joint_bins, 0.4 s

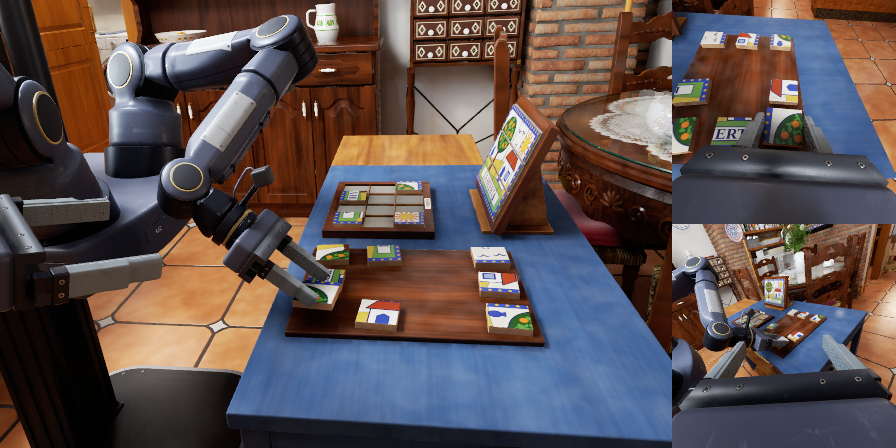R joints 76 21 5 105 52 90 41, 323 -417 242, 64 74 -23, 73 -67 -14, 110. L joints -22 89 43 95 46 -84 122, 452 -190 58, 79 -9 -61, -11 -99 0, 55. Torso joints 464. Base. Camera 577 -807 435, -13 90 -41, 99 12 -5

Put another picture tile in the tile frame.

128 128 128 128 128 128 128 255 181 85 116 184 90 184 107 106 128 128 128 128
